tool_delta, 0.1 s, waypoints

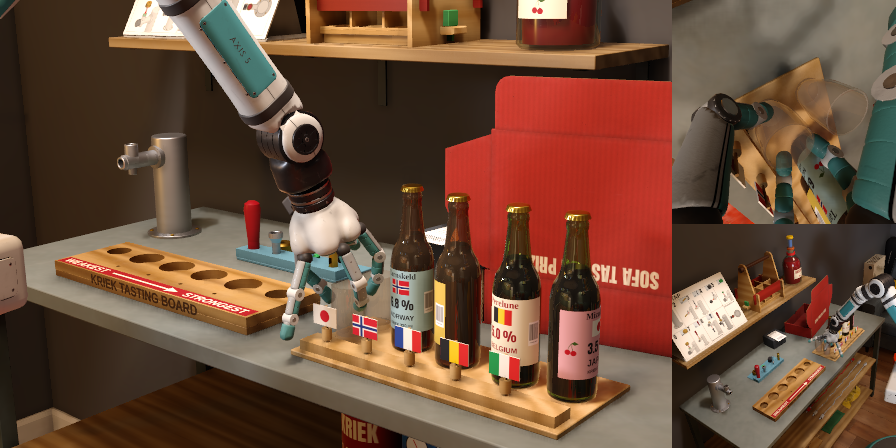R 6 435 1344, 28 94 21, 86 -15 -49, 47, tips 0 -30 147, 112 -36 130, 19 26 147, -19 26 147, -112 -36 130. Camera 510, -1 24 97, 100 2 0

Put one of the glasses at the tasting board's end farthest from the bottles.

R506499480500500500484t500514494i492503507m492489495r507490495l508503507
